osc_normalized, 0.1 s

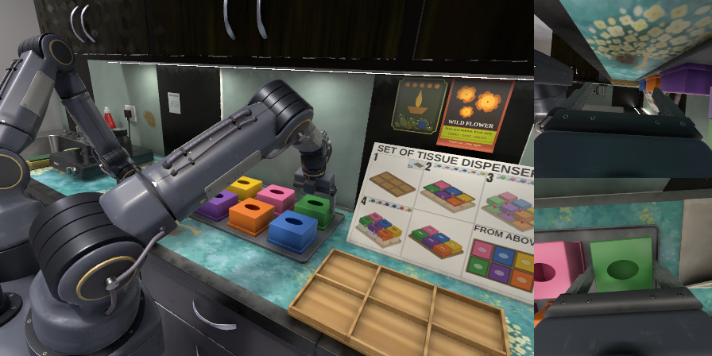R 698 -244 60, 30 1 -95, 5 -100 0, 100. L 383 105 71, 1 -88 -47, 100 2 0, 110. Base. Camera -81 -565 462, 78 51 -36, 55 -83 3

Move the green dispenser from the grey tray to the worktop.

[-0.001, -0.003, 0.075, 0.000, 0.000, 0.000, -0.56, 0.000, 0.000, 0.000, 0.000, 0.000, 0.000, -1.00, 0.000, 0.000, 0.000]
